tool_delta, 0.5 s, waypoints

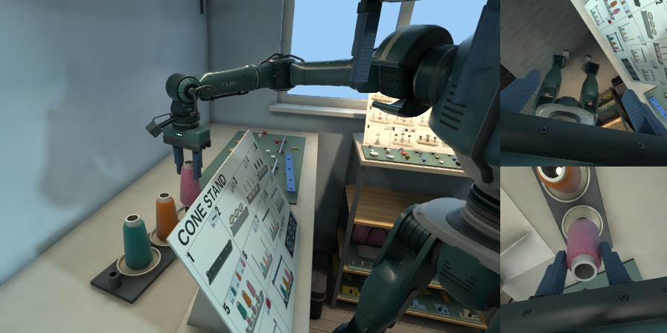R -147 326 658, 0 100 1, -88 -1 48, 44. L 161 38 305, 0 100 0, -46 0 89, 110. Base. Camera 1295, 1 42 91, 100 -3 0

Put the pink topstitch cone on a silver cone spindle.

R500498542500500500511 L500500500 B500500500
